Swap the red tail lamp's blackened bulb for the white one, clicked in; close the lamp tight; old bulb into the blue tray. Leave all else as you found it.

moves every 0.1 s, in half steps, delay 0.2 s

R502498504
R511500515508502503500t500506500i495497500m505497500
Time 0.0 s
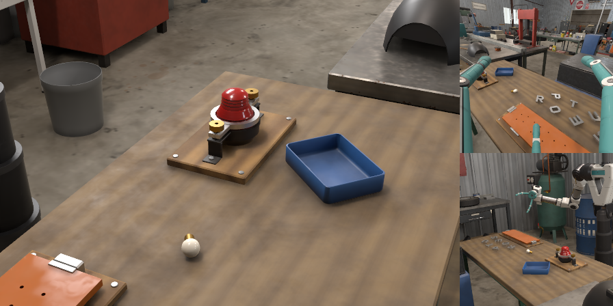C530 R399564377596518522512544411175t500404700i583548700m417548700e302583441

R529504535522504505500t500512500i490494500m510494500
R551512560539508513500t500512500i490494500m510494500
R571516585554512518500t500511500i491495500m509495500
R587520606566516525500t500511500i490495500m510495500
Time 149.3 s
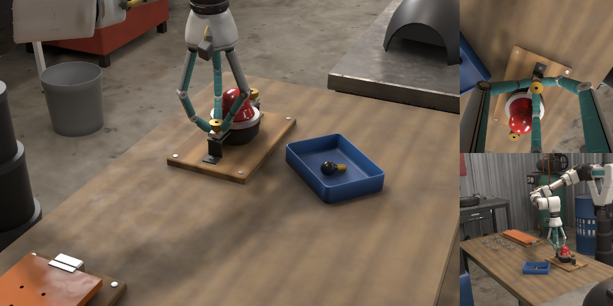C530 R488622490503600505430498572019t500485698i514507699m485508699e424550422

R500498504502604505500
R500498504501560502500
hold
Ri479492491m520487491
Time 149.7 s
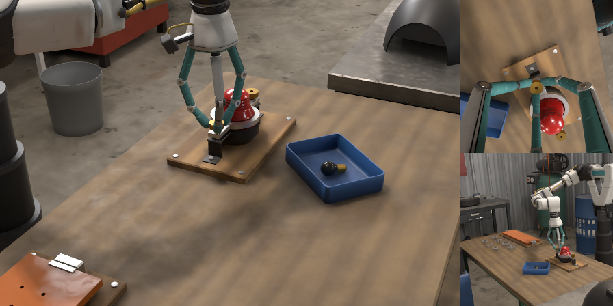C530 R488622490502600505493495600019t500485698i514507699m485508699e423553424

hold
hold
hold
R502496504t500507498i489496497m510494497
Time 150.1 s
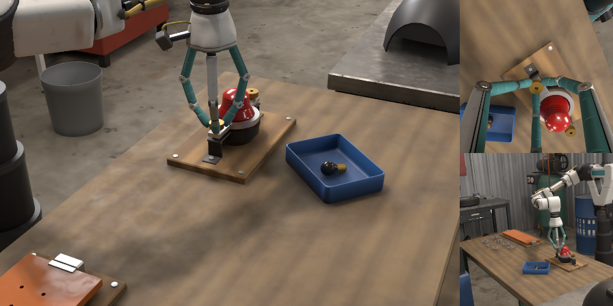C530 R488622490503600505500495600019t500485698i514508699m485508699e423554424

R502494504502494499500t500501500i500500501m500500501
R502490504499472498500t500499500i501500500m499500500
R502486504498442496500t500499500i501501500m499501500
R502486504498404495500t500498499i501501499m498501499
R499490503497376493500i501501499
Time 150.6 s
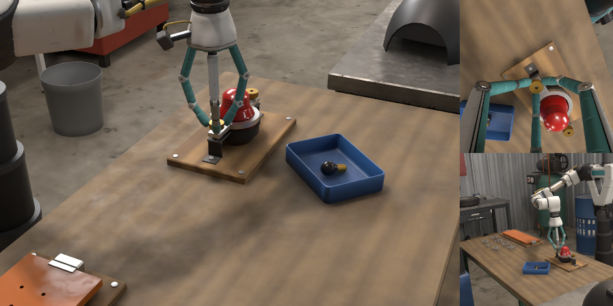C530 R489621490503600505481495598024t500482699i516509700m483509700e424553424

R498494501497360493500t500499499
R498498501496352491500t500499501i502501500
R498498501496350491500t500498501m500501500
R499498503496348491500
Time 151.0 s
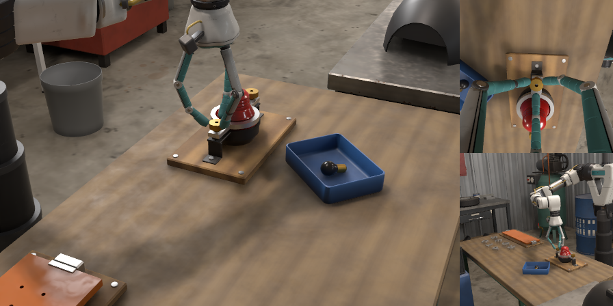C530 R489620490503600506425498567027t500481698i517510699m482510699e425548422

R499496503496348491500t500498500m499501500
R499498503496348491500i501501500
R499498503496348491500
R499498503496348491500
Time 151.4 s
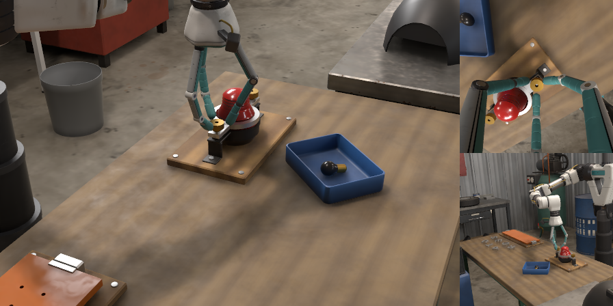C530 R489620490503600506401504489030t500478699i518510699m481511699e426544421

R499498503494348492500
R499496503494348492500
R499498503494348492500t500500501
R499498503497348493500
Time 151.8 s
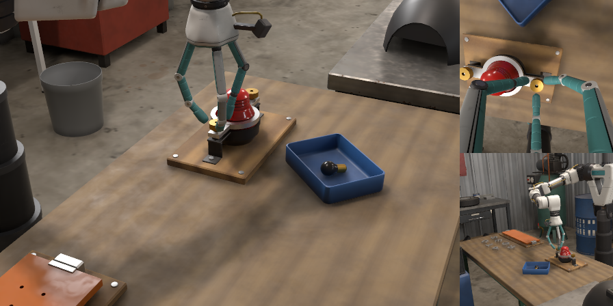C530 R489620490503600505442506419031t500478699i519511699m481511699e427540421

R499498503497348493500
R499498503497346493500
R499498503496346491500
R499496503496348491500
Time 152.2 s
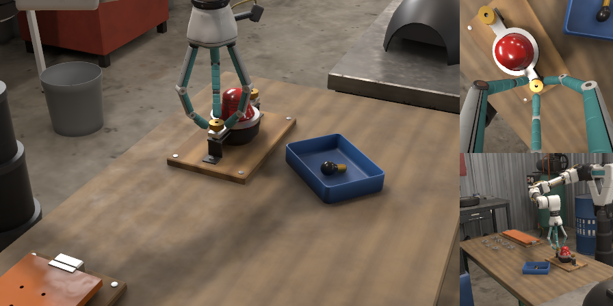C530 R489620490502600506522505403031t500478700i519511699m481511699e428537420

R497498503496348491500
R498498501496348491500
R499498503496348491500
R499498503497350493500
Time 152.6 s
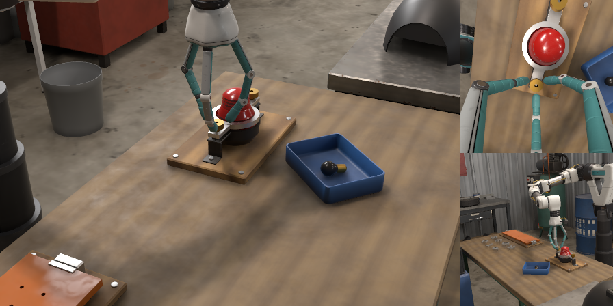C530 R489620490503600506587500451031t500478700i519511699m481511699e428535420

R497504503495366494500
R499510503496388495500
R499510503498426496500
R499506503499460498500
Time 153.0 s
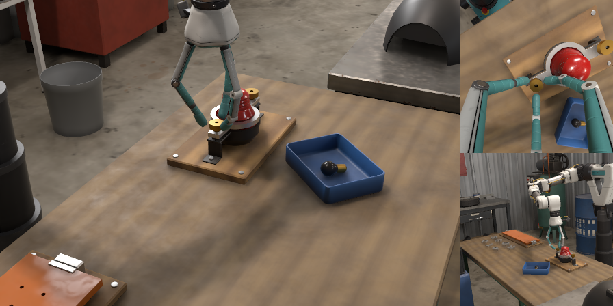C530 R488621490502600505597496525031t500478700i519511699m481511699e429533420

hold
hold
hold
hold
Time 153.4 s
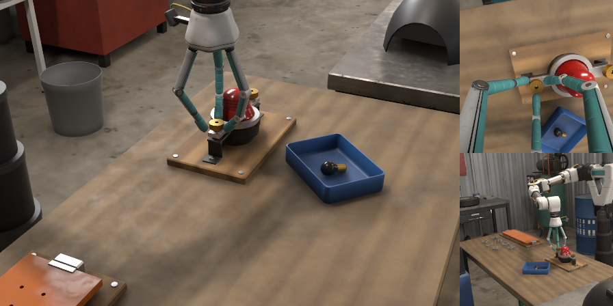C530 R488622490502600506591496541031t500478700i519511699m481511699e429533420

Rt500506500i497498501m504498501
hold
Rt500506500i496498500m504498500
Rt500501500i495497500m505497500
Ri495497499m501499499
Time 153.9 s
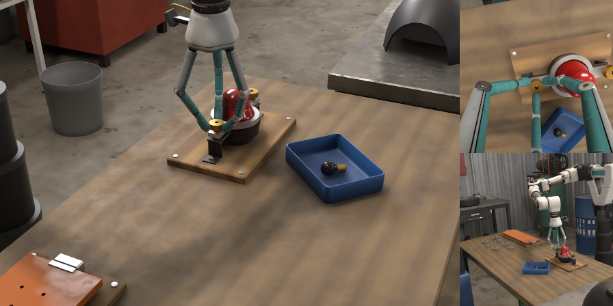C530 R488622490502600506591496541022t500483700i515509700m484509700e429533420

Rt500505498i497498498m504498498
Rt500512496i490494495m512493495
Rt500515495i486492494m517491494
R499496503500520500500
R499496503501558502500i485491495m515492495
R500496504502598505500
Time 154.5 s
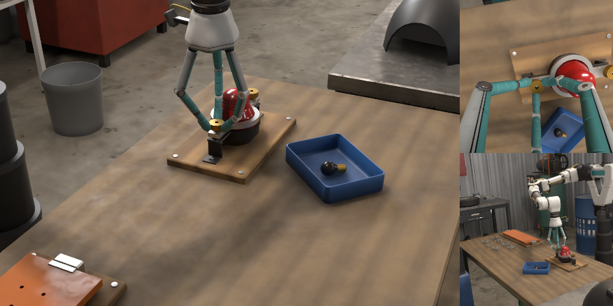C530 R488622490502600506592496539019t500484699i514508699m486508699e429533420

R500496504503628507500m514491495
R500498504503644507500
R499498503503652507500i483492494
R499498503503656507500t500516495i481491493m517489493
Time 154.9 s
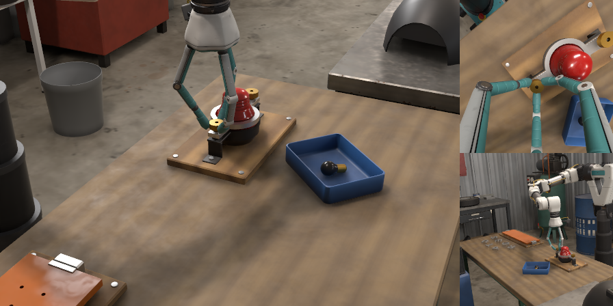C530 R488622490502600505595499469019t500484699i514508699m486508699e429535420

R501498502504658509500t500517494i480489492m519488492
R501498502504658509500t500513496i485492494m514491495
R501496502504658509500
R501496502504658509500t500515495i483491493m516491494
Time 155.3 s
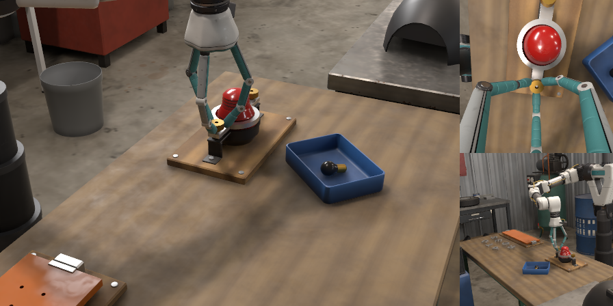C530 R488622490502600506539504408019t500484699i514508699m486508699e428538421

R499498503504658509500t500513496i485492495m514492495
R499498503504658509500
R499498503504658509500
R499498503504658509500
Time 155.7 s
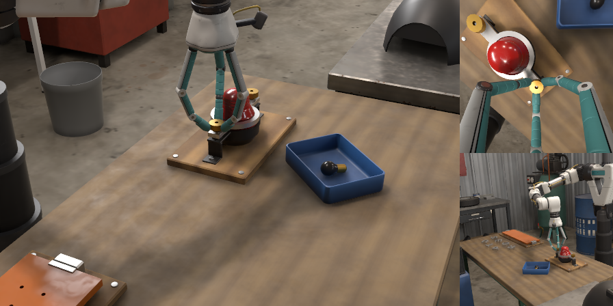C530 R489622490502600506454506411019t500484700i514508699m486508699e427541421

R499498503504658509500
R498498501503658507500
R498498501504658509500
R499498503504658509500
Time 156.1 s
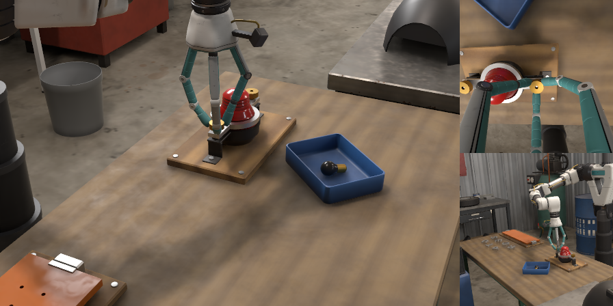C530 R489622490503600506403504478019t500484700i514508699m485508699e426544421

R499498503504658509500
R497498503504658509500
R497498503504658509500
R497498503504658509500
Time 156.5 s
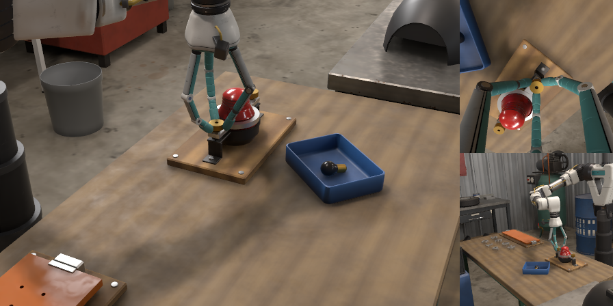C530 R489622490503600506414499551019t500485699i514508699m485509700e425548422

R499498503504658509500
R499498503503632507500
R499498503502586504500
R499498503501542502500
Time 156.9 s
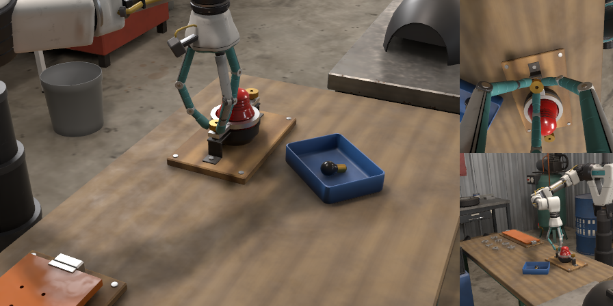C530 R489622490503600506481495598019t500485699i514508699m485508700e423553423

hold
hold
hold
R500496504t500509497i488494496m511493496
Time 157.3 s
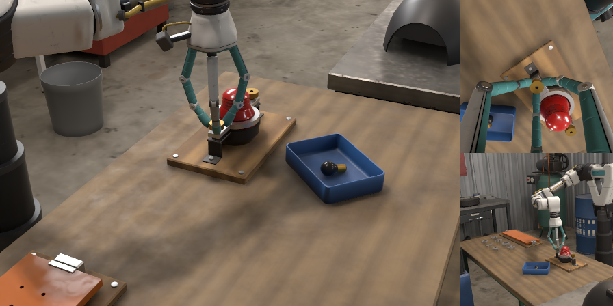C530 R489622490503600506500494600019t500485699i514508699m486509700e423554424

R500494504500496500500t500503499i496498499m504498499
R500490504499472498500t500499500i501500500m499500500
R499486503498442496500t500499500i501501500m499501500
R499486503498404495500t500499500i501501500m499501500
R497490503497378493500t500498500i502501500m498502500
